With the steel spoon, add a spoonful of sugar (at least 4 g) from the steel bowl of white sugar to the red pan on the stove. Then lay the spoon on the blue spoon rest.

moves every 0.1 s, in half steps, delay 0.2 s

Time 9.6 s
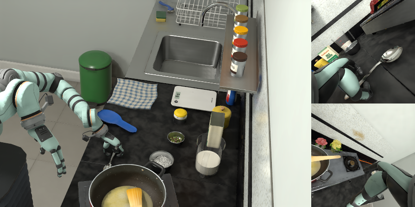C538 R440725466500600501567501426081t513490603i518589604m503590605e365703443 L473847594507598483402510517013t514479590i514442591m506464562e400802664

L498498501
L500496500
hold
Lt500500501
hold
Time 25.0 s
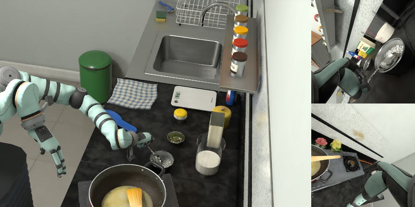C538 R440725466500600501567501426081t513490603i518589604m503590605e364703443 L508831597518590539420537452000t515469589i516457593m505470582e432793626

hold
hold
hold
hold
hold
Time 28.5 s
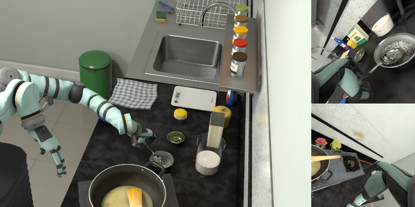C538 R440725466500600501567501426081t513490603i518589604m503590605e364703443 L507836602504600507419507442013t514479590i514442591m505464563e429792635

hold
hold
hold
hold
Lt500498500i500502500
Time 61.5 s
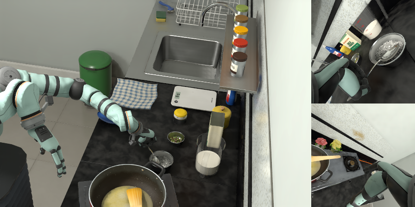C538 R440725466500600501567501426081t513490603i518589604m503590605e364704443 L508836601500600509408503460000t515471589i516455592m505471582e430789638

hold
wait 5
Lt500498499i500503498
Lt500499500i500501499
Lt500501500i500499500
hold
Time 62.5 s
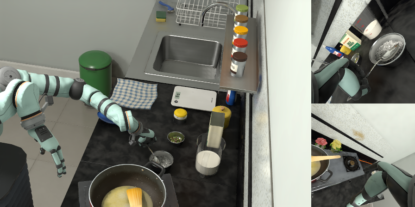C538 R440725466500600501567501426081t513490603i518589604m503590605e364704443 L508836601500600509408503460000t515471589i516455592m505471582e430789638

Lt500502500i500498500
Lt500503500i500497500
Lt499506500i499492500m500499494
Lt499510501i499487500m500497488
Lt498514502i498484500m500496488
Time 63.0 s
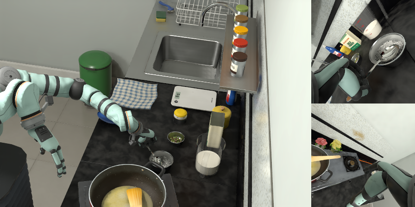C538 R440725466500600501567501426081t513490603i518589604m503590605e364704443 L508836602500600509408503460001t515474590i516451592m505471581e430789638

Lt499510501i498487500m500496490
Lm500496492
Lm500497496
Lm500498498
Lm500498498
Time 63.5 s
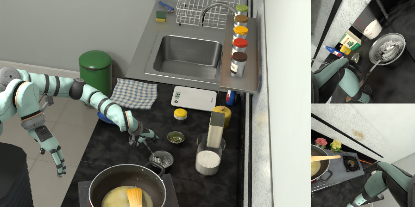C538 R440725466500600501567501426081t513490603i518589604m503590605e364704443 L508836602500600509408503460024t513487591i513434592m505465565e430789638

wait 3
L498494501
L498488501
L496478499
L493468498
L488458495
L479452493
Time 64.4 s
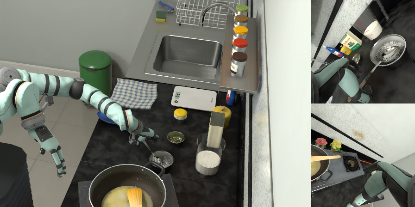C538 R440725466500600501567501426081t513490603i518589604m503590605e364704443 L508833601500600509408503460025t514487591i513434592m505463563e430788638

L473452491
L470456488
L479472491
hold
hold
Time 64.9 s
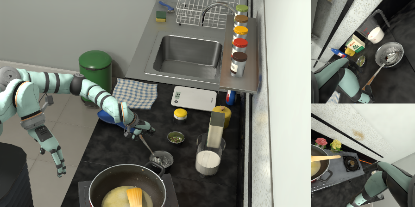C538 R440725466500600501567501426081t513490603i518589604m503590605e364704443 L502821599501600509408504460025t514487591i513434592m505463563e430785641

hold
hold
hold
hold
hold
hold
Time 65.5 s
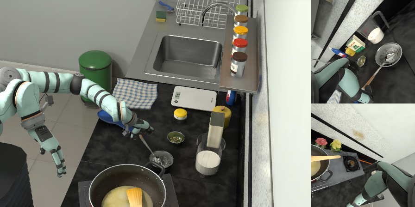C538 R440725466500600501567501426081t513490603i518589604m503590605e364704443 L502821599500600509408503460025t514487591i513434592m505463563e430785641

hold
hold
hold
hold
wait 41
Lt500501503i500498504m500500503
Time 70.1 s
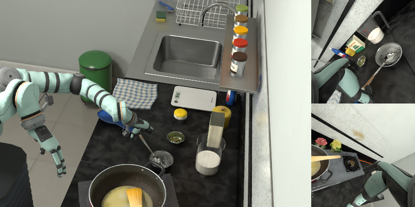C538 R440725466500600501567501426081t513490603i518589604m503590605e364704443 L502821599500600509408503460025t514487591i513434592m505463563e430785641

Lt501507510i500490511m499496519
Lt501515513i502482512m498478536
Lt501521509i503481507m499456538
Lt500517504i503490503m501455525
Lt498510500m499469508
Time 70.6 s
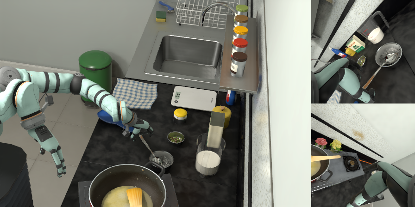C538 R440725466500600501567501426081t513490603i518589604m503590605e364704443 L502821599500600509408503460056t515501604i515416604m504447597e430785641

Li502498500m500482500
hold
hold
L496496499508510506500t500498501i501502501m500502500
L493496496518520512500t500493501i500508501m500509500
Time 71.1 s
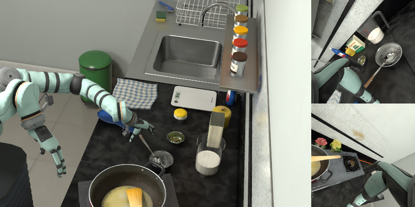C538 R440725466500600501567501426081t513490603i518589604m503590605e364704443 L502821599500600509408503460080t513510603i517411604m504411605e430785641

L490498494525530516500t500489501i500512501m500512500
L488498493532538518500t500488501i500512500m500512500
L488500493538544523500i500511500m500512500
L488500493540546524500t500494499i500511500m500512500
L487502491542548524500t500497498i500512500m500512500
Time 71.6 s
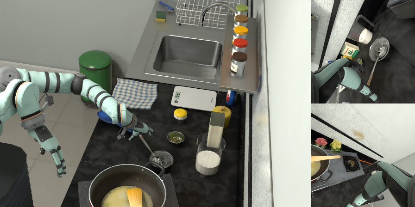C538 R440725466500600501567501426081t513490603i518589604m503590605e364704443 L499821598491593537401494490059t513497606i518426605m504425605e432783637

L486504494542548525500t500493499i500511500m500512500
L488506495542548525500t500489500i500511500m500511500
L488506495542548524500t500488500i500506500m500505500
L489508497542546524500t500489500i500504500m500504500
L489510497541546526500t500498499i500504499m500502499
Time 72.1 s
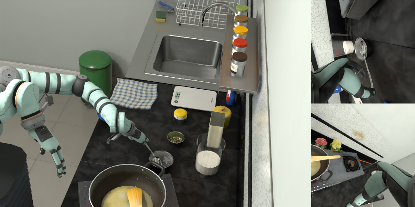C538 R440725466500600501567501426081t513490603i518589604m503590605e364704443 L497823597498568573410468528032t513487605i518442606m504442605e434782633

L491510498541548526500t501487497i500511497m500507498
L491510498542548525500t500497500i500501500m499500500
L492512500542548525500t500492499i500504499m500502500
L492512502542548524500t501483495i499508497m500504498
L492512502540548524500t499501501i500496501m500498501
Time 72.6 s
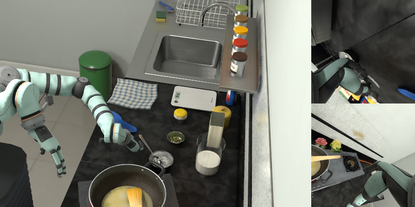C538 R440725466500600501567501426081t513490603i518589604m503590605e364704443 L496826597525536590439433543018t513477604i518447605m503445605e435782630

L493512504541546526500m500497501e502494499
L495514505542546525500e502492499
L497514505542548524500
L498514507542548525500t500502500
L498514509541546526500
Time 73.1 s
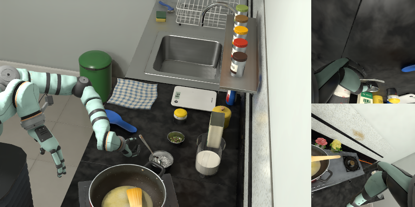C538 R440725466500600501567501426081t513490603i518589604m503590605e364704443 L496829598560510579476407530020t512477605i518444605m504444605e435781631

L500514508538544523500
L502512508535538519500
L502508508527530515500
L500504506518522512500
L499502502508510506500
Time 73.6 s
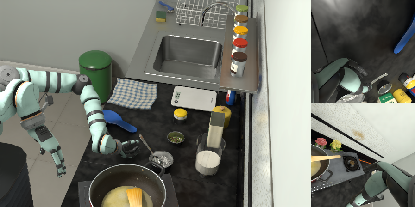C538 R440725466500600501567501426081t513490603i518589604m503590605e364704443 L497833599585502553502400500021t512478604i518444605m504443605e435780634

L498498501502502501500
hold
hold
hold
hold
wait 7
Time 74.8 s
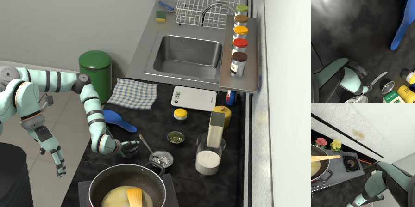C538 R440725466500600501567501426081t513490603i518589604m503590605e364704443 L498834599587502549505400496021t512478604i518444605m504443605e434779634

hold
L508498506t500498500i500502500m500502500
L515498510t501490498i500507498m500503499
L520498513t500498500i500503500m500502500
L523498514t501493498i500505498m500503499
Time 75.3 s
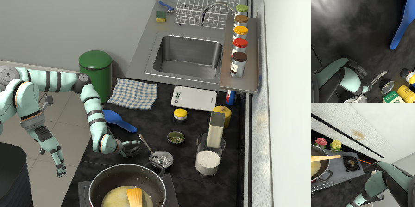C538 R440725466500600501567501426081t513490603i518589604m503590605e364704443 L500834600587502549505400496017t513475604i518446605m504445605e434779634

L518498512t502483494i499511496m500507498
L513496509t500499500i500501500m500501500
L508496508t501492497i500505499m500503499
L505496505t499511504i501493503m500497502
Lt499508503m500498501
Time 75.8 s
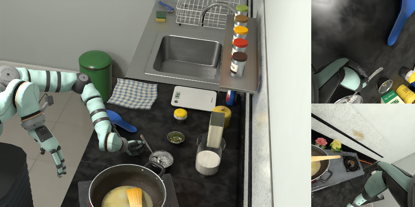C538 R440725466500600501567501426081t513490603i518589604m503590605e364704443 L505834603587502549505400496002t514466602i517452604m504449604e435779634

Lt499509503
hold
hold
hold
hold
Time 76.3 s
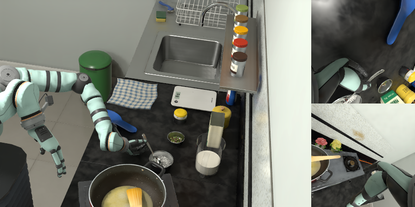C538 R440725466500600501567501426081t513490603i518589604m503590605e364704443 L505834603587502549505400496014t513474605i518447606m504447605e435779634

hold
hold
hold
hold
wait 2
L498496501t500504500i500496500m500496500
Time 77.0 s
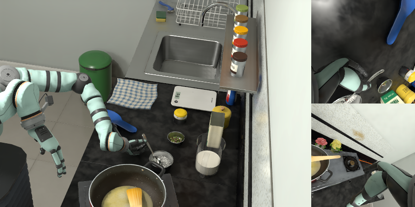C538 R440725466500600501567501426081t513490603i518589604m503590605e364704443 L505834603587502549505400496014t513474605i518447606m504447605e435779634

L498494501
hold
L501496502499504498500
L504498505501510498500
L502498508502514499500
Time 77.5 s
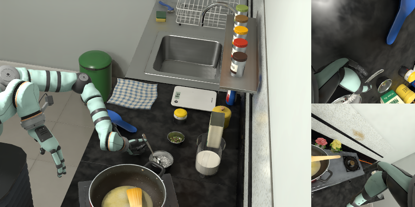C538 R440725466500600501567501426081t513490603i518589604m503590605e364704443 L505834603587502548505400496021t512477605i518444606m504443605e435779634

L502498506502512499500
L504498505501510498500
hold
hold
hold
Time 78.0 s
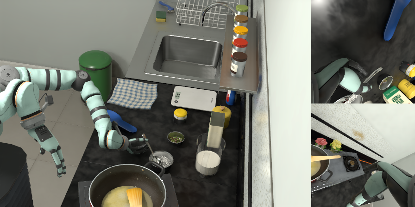C538 R440725466500600501567501426081t513490603i518589604m503590605e364704443 L507834604592500539502400494022t512478605i518443606m504443605e433778638

hold
L498494501t500496500i500504500m500503500
Lt500494500i500506500m500505500
Lt500494500i500506500m500505500
Lt500495500i500506500m500505500
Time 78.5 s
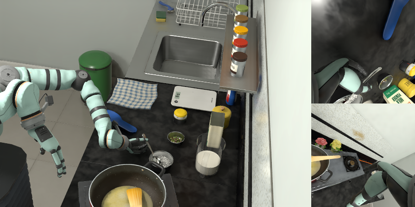C538 R440725466500600501567501426081t513490603i518589604m503590605e364704443 L507834604592500539502400494019t513476605i518445606m504444605e433778638

Lt500495500i500506500m500505500
Lt500495500i500506500m500505500
Lt500495500i500507500m500505500
Lt500495500m500505500
Lt500499500i500502499m500505500
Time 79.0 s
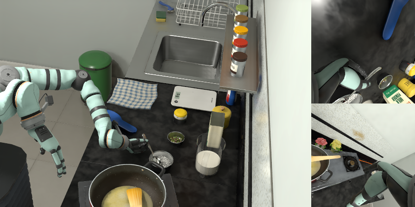C538 R440725466500600501567501426081t513490603i518589604m503590605e364704443 L507834604592500539502400494003t513469605i518454606m504452605e433778638

Lt501489496i499508497m500503498
Lt503478490i498515493m500505496
Lt504470483i498519490m501508494
Lt504472485
Li497521489m501509495
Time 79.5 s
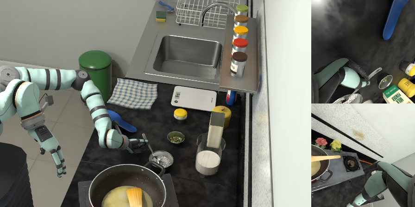C538 R440725466500600501567501426081t513490603i518589604m503590605e364704443 L507834604592500539502400494000t513466604i518456606m503455605e433778638

hold
hold
hold
hold
hold
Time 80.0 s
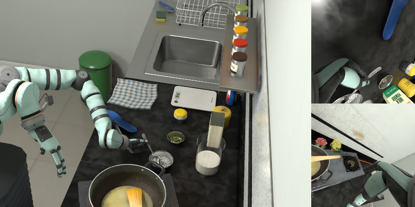C538 R440725466500600501567501426081t513490603i518589604m503590605e364704443 L507834604592500539502400494000t513465604i518457606m505455605e433778638

hold
hold
hold
hold
hold
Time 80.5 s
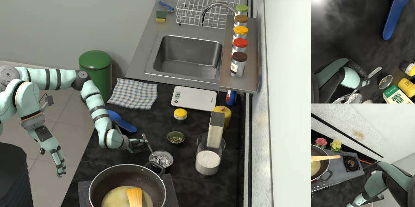C538 R440725466500600501567501426081t513490603i518589604m503590605e364704443 L507834604592500539502400494000t513465604i518457606m505455605e433778638

hold
hold
hold
hold
hold
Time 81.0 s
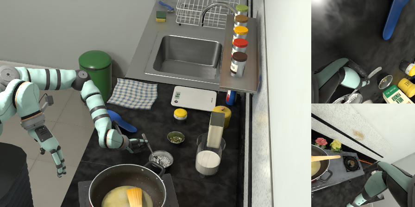C538 R440725466500600501567501426081t513490603i518589604m503590605e364704443 L507834604592500539502400494000t513465604i518457606m505455605e433778638

hold
hold
hold
hold
hold
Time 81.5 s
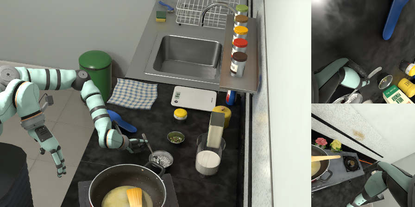C538 R440725466500600501567501426081t513490603i518589604m503590605e364704443 L507834604592500539502400494000t513465604i518457606m505455605e433778638

hold
hold
hold
hold
hold
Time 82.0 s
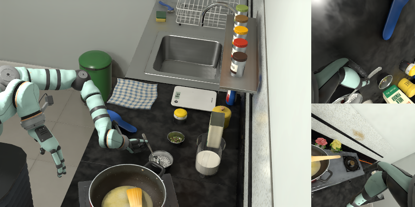C538 R440725466500600501567501426081t513490603i518589604m503590605e364704443 L507834604592500539502400494000t513465604i518457606m505455605e433778638

Lt505472485i497520490m499509496
hold
hold
hold
hold
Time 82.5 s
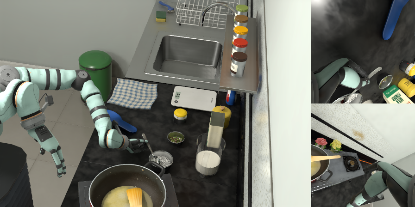C538 R440725466500600501567501426081t513490603i518589604m503590605e364704443 L507834604592500539502400494000t513465604i518457606m505455605e433778638

hold
hold
hold
hold
hold
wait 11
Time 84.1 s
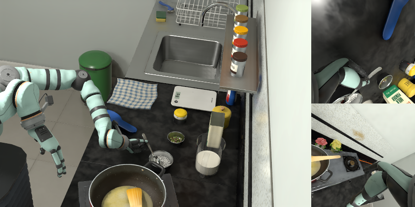C538 R440725466500600501567501426081t513490603i518589604m503590605e364704443 L507834604592500539502400494000t513465604i518457606m505455605e433778638

hold
hold
hold
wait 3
L498490501502500501500
L498484501504500501500
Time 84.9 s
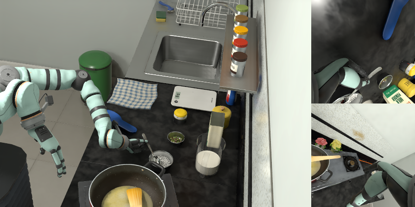C538 R440725466500600501567501426081t513490603i518589604m503590605e364704443 L507834604592500539502400494000t513465604i518457606m505455605e433778638

L499476502507498502500
L499468502510496506500
L499460502512496507500
L499452504517494510500
L500446506522492512500
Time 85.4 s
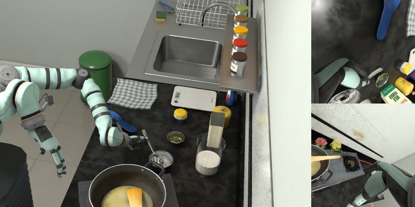C538 R440725466500600501567501426081t513490603i518589604m503590605e364704443 L507827605591501541507401486000t513465604i518457606m505455606e434774637

L500444506522492512500e514470477
L499446504523490514500
L499448504525490514500
L500454506522492512500m499511494
L497462505520492511500
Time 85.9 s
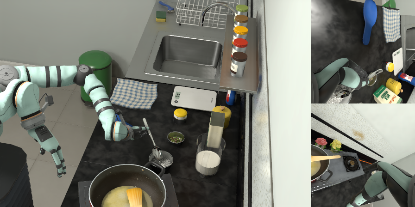C538 R440725466500600501567501426081t513490603i518589604m503590605e364704443 L507813607588503548521408466000t512465604i518457606m505454606e437767632

L497468503517494510500
L499476502512494507500t507473485m502509495
L499486502
hold
L498496501500500500500
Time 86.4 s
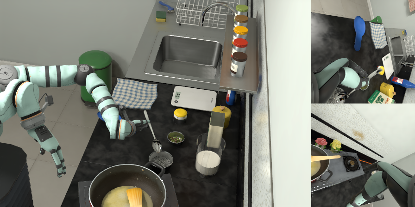C538 R440725466500600501567501426081t513490603i518589604m503590605e364704443 L507807608585503553530416456000t512465604i518457606m503454606e439764628

Lt506473486m500511494
L499498502
L504498505498506501500
L508496508494512502500m502509495
L514496513490518503500
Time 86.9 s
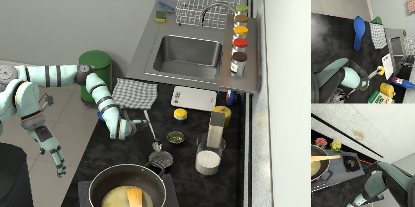C538 R440725465500600501567501426081t513490603i518589604m503590605e364704443 L508807608586503551530416455000t512465604i518457606m502455605e439764629

L519496515490522503500
L523498514491524505500m501510495
L526502511494526508500m500511494
L523512500502522508500
L516520489512516507500
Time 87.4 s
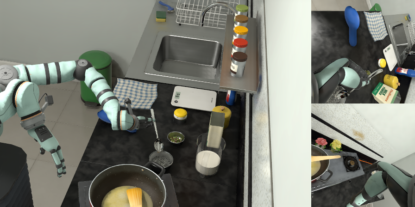C538 R440725466500600501567501426081t513490603i518589604m503590605e364704443 L515807611594511532525414456000t513465604i518457606m505454606e436763637

L508524485514508504500
L500526485511502503500
L498524492504500501500
L497524497498500499500
L496522499491500498500
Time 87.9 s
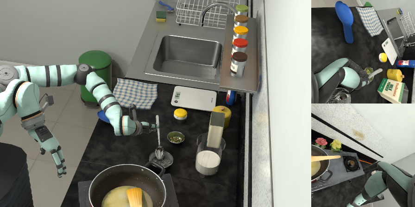C538 R441725465500600501567501426081t513490603i518589604m503590605e364704443 L518815607596513527525419447000t512465604i518457606m503454605e437767632

L498518501489500497500
L498518501487500497500
L496518501485500498500
L496516501482500497500
L498516501482500497500
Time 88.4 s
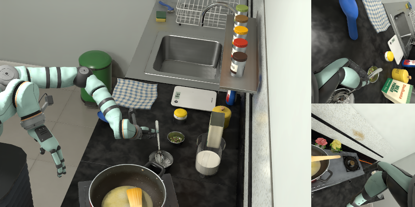C538 R440725466500600501567501426081t513490603i518589604m503590605e364704443 L517821607596513526524413456000t513465604i518457606m503455605e436770634

L496516501482500497500
L496516501481500497500
L496516499481498497500
L495514497482498497500
L495514495482498497500
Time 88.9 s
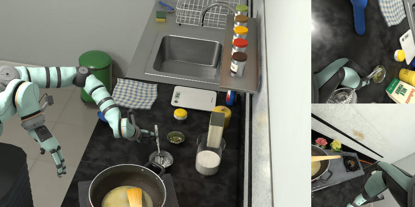C538 R440725466500600501567501426081t513490603i518589604m503590605e364704443 L517827607596515524521406473000t513465604i518457606m503455605e435773637

L495514495482496497500
L494512493484496496500
L493510491484494494500
L490510493482492495500
L488510493480492495500
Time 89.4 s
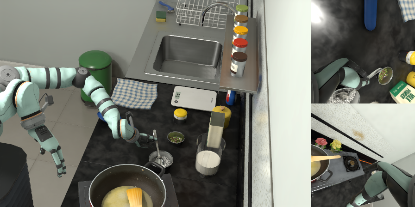C538 R440725466500600501567501426081t513490603i518589604m503590605e364704443 L516831605595515526518402489000t513465604i518457606m503455605e434775639

L486506494480490495500
L484506496479488493500
L482506497477488492500
L482504497474488491500
L483502499474488491500
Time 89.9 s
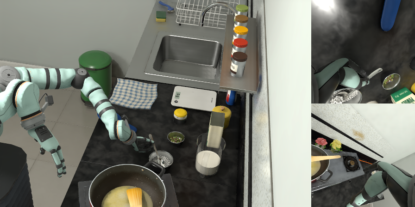C538 R440725466500600501567501426081t513490603i518589604m503590605e364704443 L512834604593516532513401511000t513465604i518457606m503455605e432778642

L485500500474490489500
L487500499474492489500
L488498501474492489500
L490496503473492487500e486506516
L490498501473492487500e486508516
